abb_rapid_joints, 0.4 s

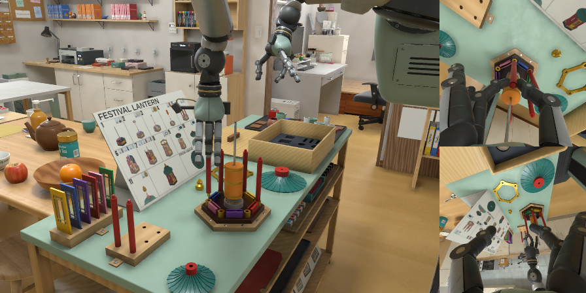R joints 124 76 -124 97 -70 32 -50, 503 -395 1127, 11 48 -87, -97 24 1, 59, tips 0 -39 145, 23 102 130, 0 37 146, -23 102 129. L joints 103 5 -121 91 -63 14 -67, 508 17 984, -2 5 -100, 46 -89 -6, 7, tips 0 14 144, 23 -87 141, 0 -11 146, -23 -78 145. Torso joints 846. Base. Camera 78 792 1310, 43 -84 -33, -89 -46 1
T_ROB_R: MoveAbsJ [124.1,75.8,-123.7,97.3,-70.2,32.1,-50.2], vmax, fine, tool0;
T_ROB_R: g_MoveTo 58.7;
T_ROB_R: Set_thumb [0.0,-39.0,144.6];
T_ROB_R: Set_index [23.0,102.1,129.7];
T_ROB_R: Set_middle [0.0,37.4,146.4];
T_ROB_R: Set_ring [-23.0,102.4,129.3];
T_ROB_L: MoveAbsJ [103.5,4.7,-121.4,91.0,-62.7,13.7,-67.4], vmax, fine, tool0;
T_ROB_L: g_MoveTo 6.8;
T_ROB_L: Set_thumb [0.0,13.9,143.9];
T_ROB_L: Set_index [23.0,-87.0,141.3];
T_ROB_L: Set_middle [0.0,-10.7,145.8];
T_ROB_L: Set_ring [-23.0,-77.6,145.3];
Set_torso [845.9];
Set_base [0.0,0.0,0.0];

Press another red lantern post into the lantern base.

T_ROB_R: Set_thumb [0.0,-39.5,144.7];
T_ROB_R: Set_index [23.0,101.7,130.1];
T_ROB_R: Set_ring [-23.0,102.3,129.8];
T_ROB_L: MoveAbsJ [102.3,5.2,-121.9,92.4,-61.5,10.5,-66.3], vmax, fine, tool0;
T_ROB_L: g_MoveTo 0.0;
T_ROB_L: Set_thumb [0.0,-11.9,129.8];
T_ROB_L: Set_index [23.0,-86.9,141.4];
T_ROB_L: Set_middle [0.0,26.9,119.7];
T_ROB_L: Set_ring [-23.0,-77.4,145.4];
